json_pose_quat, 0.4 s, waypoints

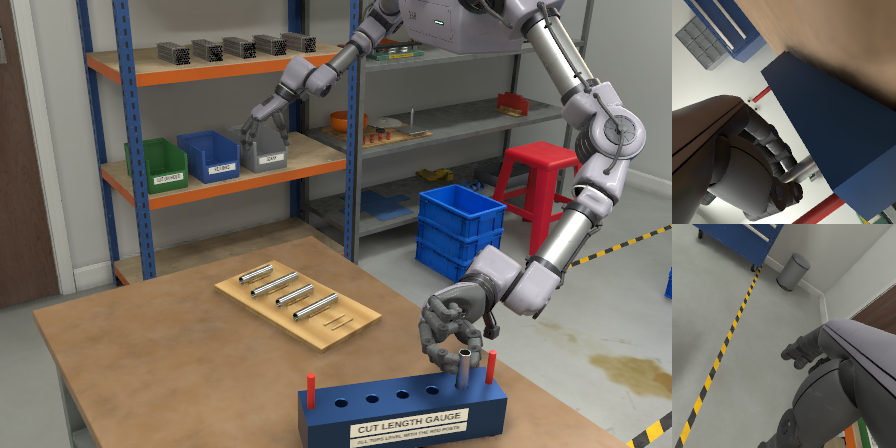R 322 -453 63, 0 0 -100, 100 0 0, 96, tips 15 -12 123, 26 105 124, 5 106 125, -16 106 122, -40 102 103. L 361 685 100, 25 97 -2, -97 25 8, 10, tips 15 -32 124, 21 -58 125, 5 -57 126, -12 -43 55, -28 -41 51. Base. Camera 789 1317 631, -33 -85 -41, -94 35 2
{"right": {"position": [0.322, -0.453, 0.063], "rotation": [0.000, 0.707, 0.707, 0.000], "gripper": 0.096, "thumb": [0.015, -0.012, 0.123], "index": [0.026, 0.105, 0.124], "middle": [0.005, 0.106, 0.125], "ring": [-0.016, 0.106, 0.122], "little": [-0.040, 0.102, 0.103]}, "left": {"position": [0.361, 0.685, 0.100], "rotation": [0.538, -0.415, 0.580, 0.450], "gripper": 0.010, "thumb": [0.015, -0.032, 0.124], "index": [0.021, -0.058, 0.125], "middle": [0.005, -0.057, 0.126], "ring": [-0.012, -0.043, 0.055], "little": [-0.028, -0.041, 0.051]}, "base": [0.000, 0.000, 0.000]}

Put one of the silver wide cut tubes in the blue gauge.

{"left": {"position": [0.361, 0.685, 0.094], "rotation": [0.536, -0.415, 0.581, 0.451], "gripper": 0.000, "thumb": [0.017, -0.050, 0.118], "index": [0.020, -0.049, 0.122], "middle": [0.005, -0.047, 0.121]}}
